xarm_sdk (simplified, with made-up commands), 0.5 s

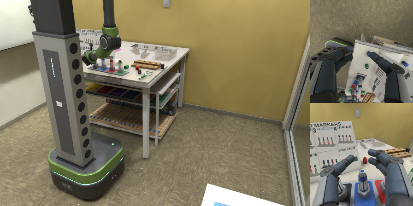R 398 104 923, 100 -8 0, -8 -100 2, 31, tips 0 -25 146, 12 23 146, -12 24 146. L 275 568 1006, 0 0 -100, 97 26 0, 39, tips 0 29 146, 12 -27 147, -12 -27 147. Base. Camera -1124 -1146 1437, 80 40 -45, 46 -89 2
right.set_servo_cartesian([397.8, 103.6, 923.4, 101.5, -89.1, 73.8])
right.set_gripper_position(211)
right.move_thumb(0.0, -24.8, 145.6)
right.move_index(11.5, 23.5, 146.3)
right.move_middle(-11.5, 23.7, 146.4)
left.set_servo_cartesian([274.9, 567.5, 1005.6, -179.9, 0.1, 105.1])
left.set_gripper_position(263)
left.move_thumb(0.0, 28.7, 145.6)
left.move_index(11.5, -27.5, 146.9)
left.move_middle(-11.5, -27.4, 146.6)
base.move(0.0, 0.0, 0.0)

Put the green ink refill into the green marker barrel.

right.set_servo_cartesian([400.1, 102.1, 931.2, 116.0, -89.1, 59.6])
right.set_gripper_position(213)
right.move_thumb(0.0, -23.9, 145.1)
right.move_index(11.5, 23.2, 146.2)
right.move_middle(-11.5, 23.8, 146.4)
left.set_servo_cartesian([275.1, 567.7, 1005.6, -179.9, 0.0, 105.1])
left.set_gripper_position(267)
left.move_thumb(0.0, 28.5, 145.4)
left.move_index(11.5, -27.8, 146.9)
left.move_middle(-11.5, -27.8, 146.6)
base.move(0.0, 0.1, 0.0)
